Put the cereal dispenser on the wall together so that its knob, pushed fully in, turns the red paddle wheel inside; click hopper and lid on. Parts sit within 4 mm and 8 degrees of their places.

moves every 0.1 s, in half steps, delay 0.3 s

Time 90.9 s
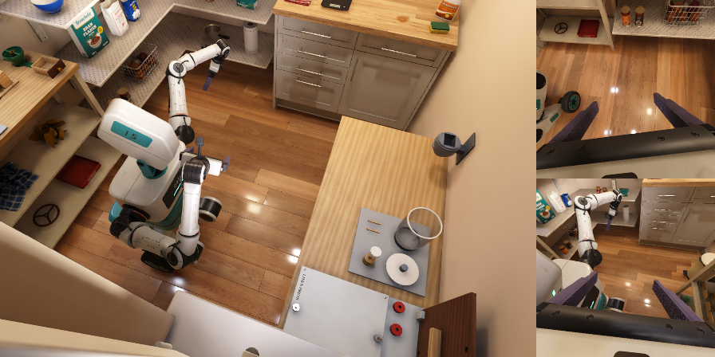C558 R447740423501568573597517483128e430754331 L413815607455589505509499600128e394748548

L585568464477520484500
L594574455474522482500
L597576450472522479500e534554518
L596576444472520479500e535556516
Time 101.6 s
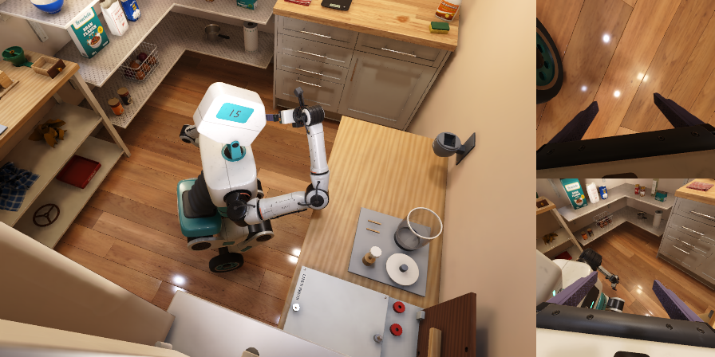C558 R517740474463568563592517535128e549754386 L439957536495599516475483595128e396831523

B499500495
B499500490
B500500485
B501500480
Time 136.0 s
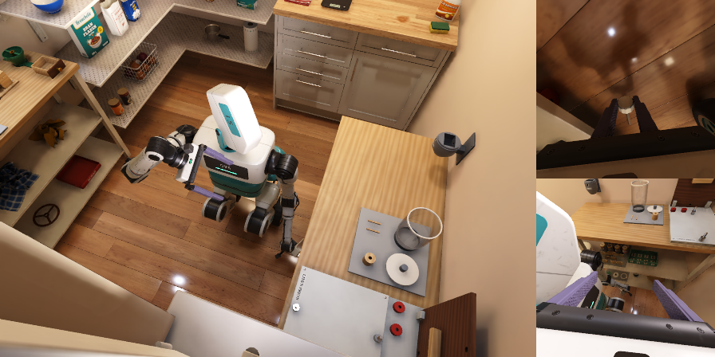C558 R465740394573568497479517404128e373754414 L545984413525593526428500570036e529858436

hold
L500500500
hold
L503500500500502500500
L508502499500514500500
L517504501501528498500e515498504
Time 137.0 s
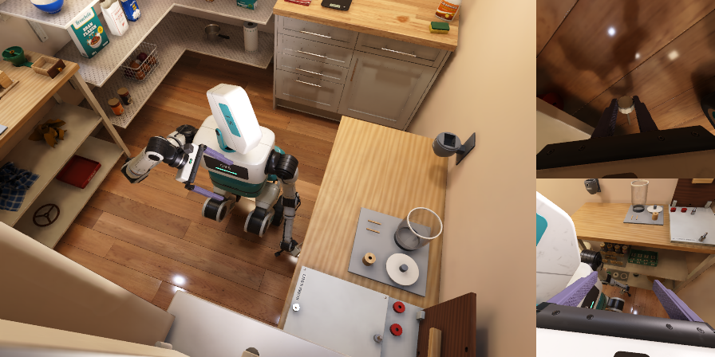C558 R465740394573568497479517404128e373754414 L548985412529593523438500579036e531858436

L533508489501536498500
L530506483500536497500
L520506483500536497500
L513504482500536497500
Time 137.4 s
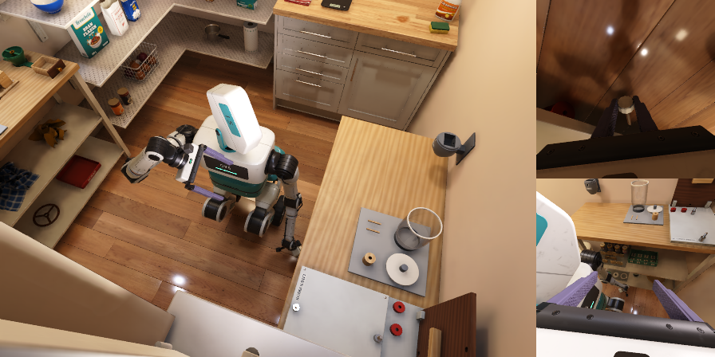C558 R465740393573568497479517404128e373754414 L556987410536592514465500594036e534858435

L509502476500536497500
L508502475500536497500
L503502471500536497500
L502502470500534497500
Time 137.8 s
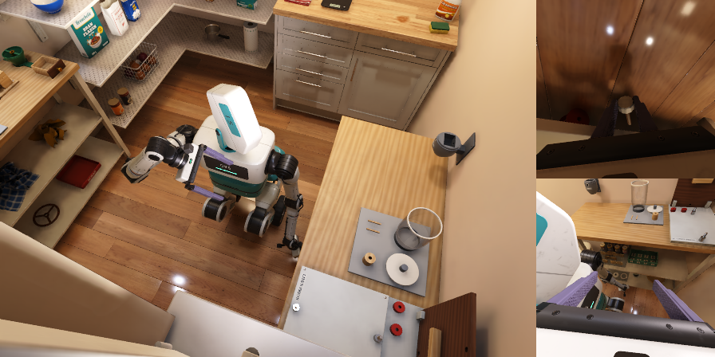C558 R465740394573568497479517404128e373754414 L559988406540592503492500600036e535858434

L500502472500530497500
L501500477498524499500
L500500487500514500500
hold
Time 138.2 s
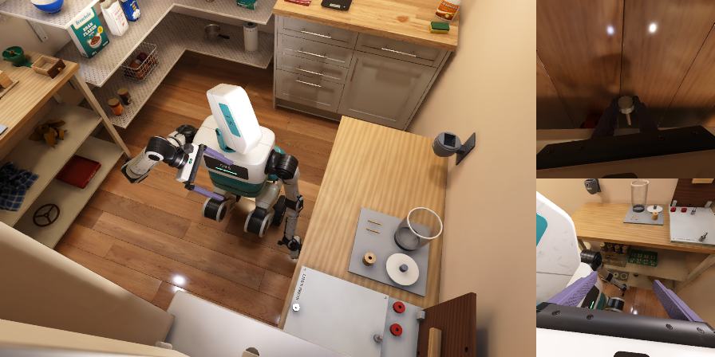C558 R465740394573568497479517404128e373754414 L560989400541591493516500599036e535857433

hold
hold
L498500493500508500500
L496500483500516500500
L494498479500518500500
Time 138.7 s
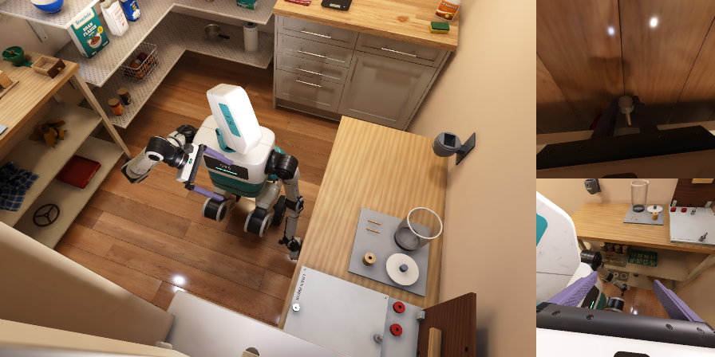C558 R465740394573568497479517404128e373754414 L560989398540591489525500597036e536857432

L492498478500518500500
L491500477498518499500
L490500478498520499500
L487498478500520500500
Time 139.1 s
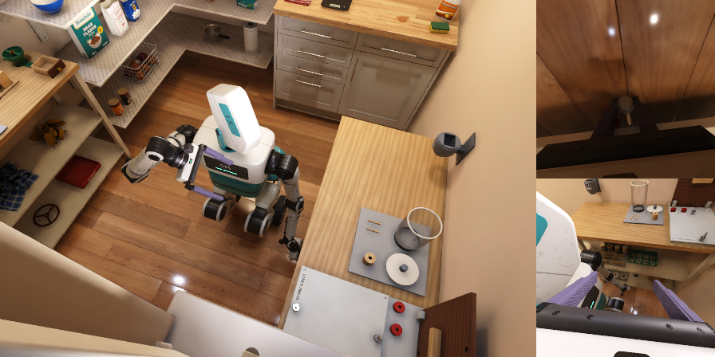C558 R465740393573568497479517404128e373754414 L559988394539591485535500594036e536857432

L485498477500518500500
L484500476500518500500
L484500476500520500500
L484498476500520500500
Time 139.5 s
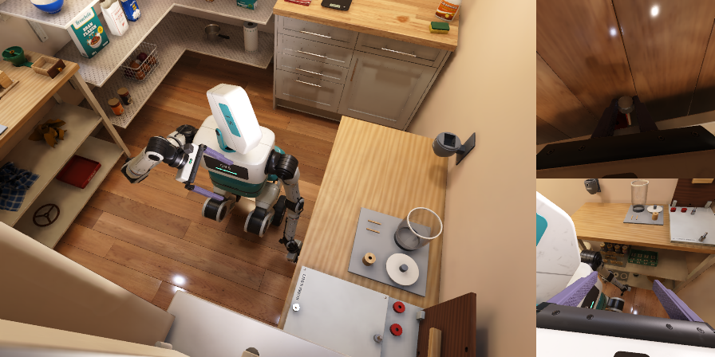C558 R465740394573568497479517404128e373754414 L557988390537591480547500588036e536857431

L484498476500518500500
L482498475500518500500
L483498473502518501500
L485500474502520501500
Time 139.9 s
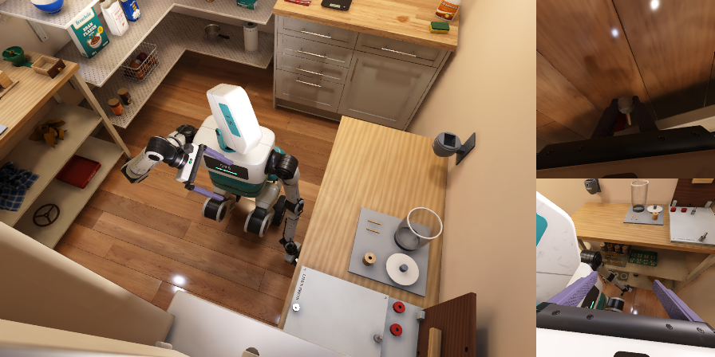C558 R465740394573568497479517404128e373754414 L553988384533591474561500579036e535857429

L484500476502520501500
L482498475502518501500
L482496472502518501500
L482498475502518501500
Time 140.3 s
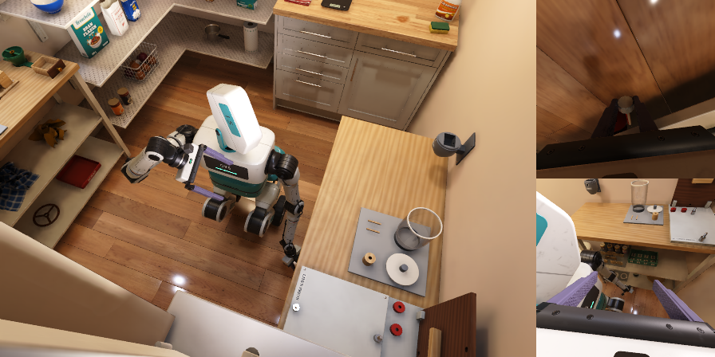C558 R465740394573568497479517404128e373754414 L549988379529591470571500571036e535857427

L484498476502518501500
L484498476502520501500
L484498476502520501500
L485498477503516503500
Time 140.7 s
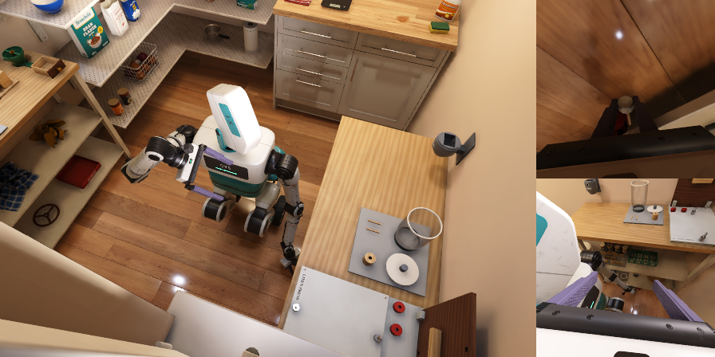C558 R465740394573568497479517404128e373754414 L546988374524592468580500560036e535857424

L488498480502514501500
L493498489500510500500
hold
hold
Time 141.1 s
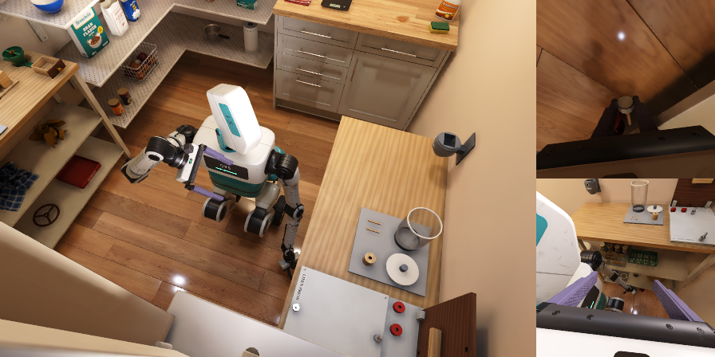C558 R465740393573568497479517404128e373754414 L542987368518592466588500548036e535856421

L500500500
hold
hold
hold
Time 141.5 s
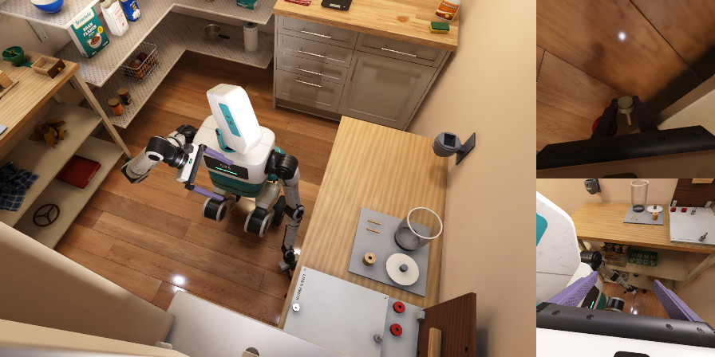C558 R465740393573568497479517404128e373754414 L541987367517592466590500544036e535856420

hold
hold
L498500499
hold
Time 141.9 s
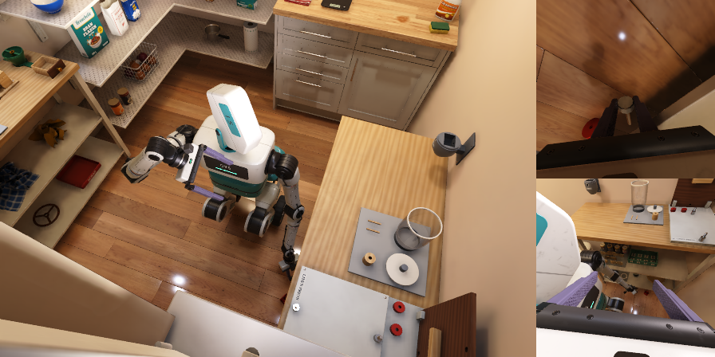C558 R465740393573568497479517404128e373754414 L541987367517592466590500544036e535856420

hold
hold
hold
hold
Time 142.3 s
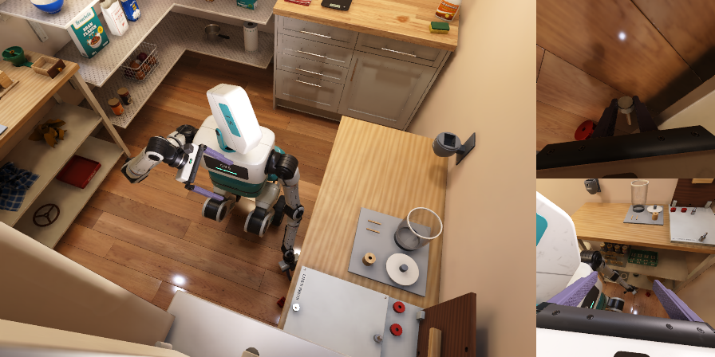C558 R465740393573568497479517404128e373754414 L541987367517592466590500544036e535856420

hold
hold
hold
hold
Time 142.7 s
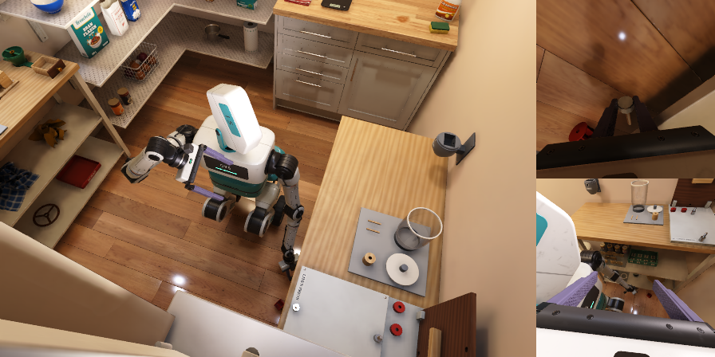C558 R465740393573568497479517404128e373754414 L541987367517592466590500544036e535856420

hold
hold
hold
hold
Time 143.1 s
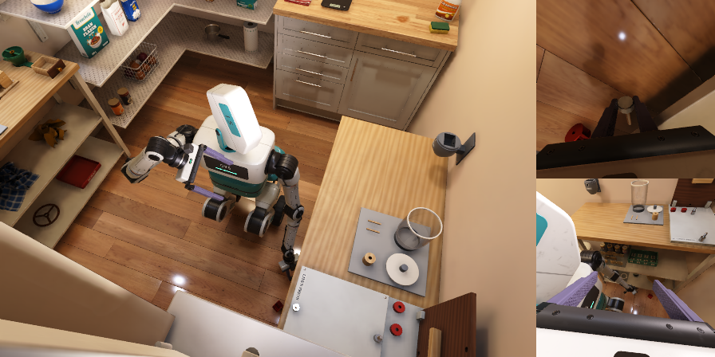C558 R465740393573568497479517404128e373754414 L541987367517592466590500544036e535856420

hold
hold
hold
hold
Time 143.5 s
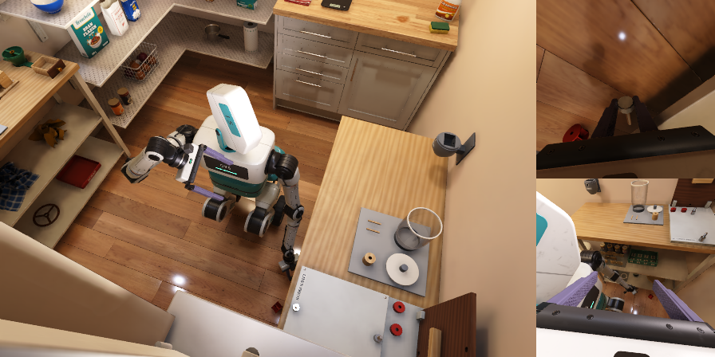C558 R465740393573568497479517404128e373754414 L541987367517592466590500544036e535856420

L503496515506484502500
L506492534509468505500
L504488545510460506500e537496528
L500486547511456509500
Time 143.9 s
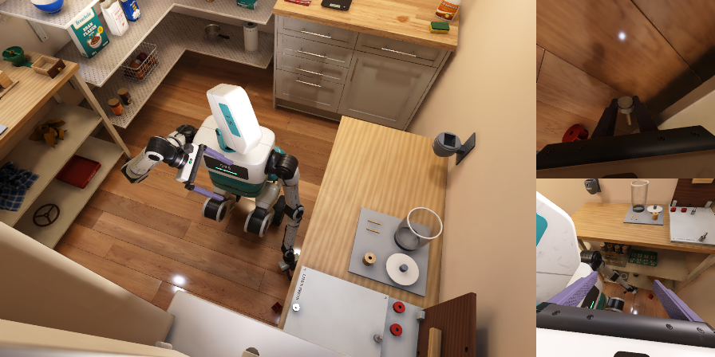C558 R465740393573568497479517404128e373754414 L541987367517592466590500544036e535856420

L496486546509454511500
L491486545509452511500
L487486541508452509500
L480488536507452511500
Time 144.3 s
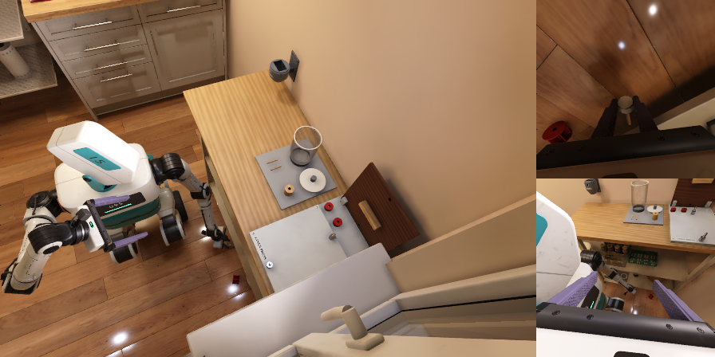C563 R420749332555568548552517417128e340763282 L488993372530596499506500600036e453864408

L463488508497452510500
L466486504497452510500
L470486499497452508500
L473486495495452507500
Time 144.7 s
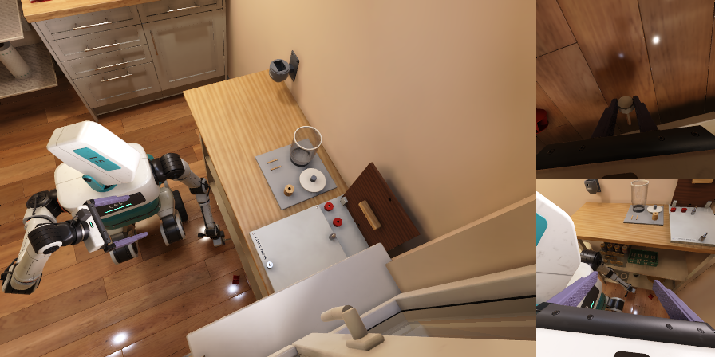C563 R420749332555568549552517417128e340763282 L479990377519598506469500595036e450864415

L477486492494452505500e485502508
L483484490496452502500
L485484490498452502500
L489482487498452502500
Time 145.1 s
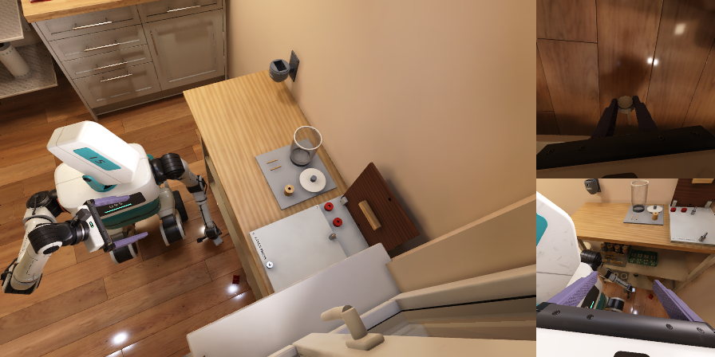C563 R420749332555568549552517417128e340763282 L472987377509599509436499577036e446865417

L496478482498460502500
L499472474500472502500
L505454451503492506500
L508436427503510510500
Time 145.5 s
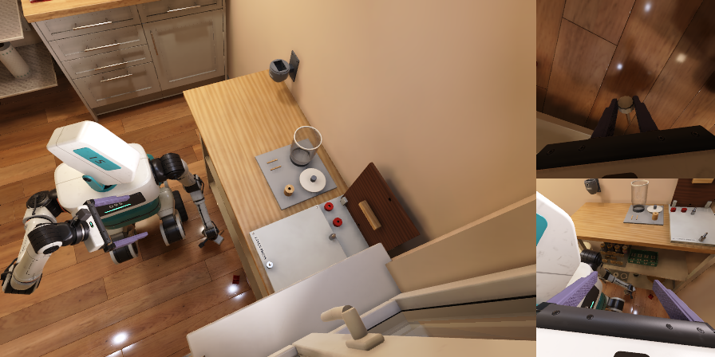C563 R420749332555568548552517417128e340763282 L469983374504600509412499548036e442865418

L513422412499520510500e535500466
L514416406495524511500e539498466
L516412404493526509500e536498462
L514410404491526507500e532496460
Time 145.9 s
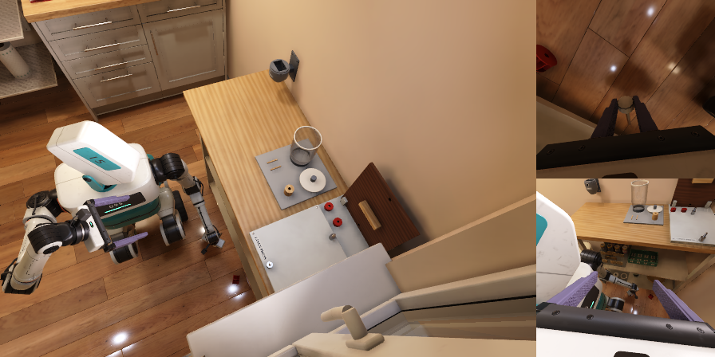C563 R420749332555568548552517417128e340763282 L470973364499600510409495541036e442866414

L514408406486526505500e532494462
L512406408484528504500
L515404410484528502500
L517402414484526498500
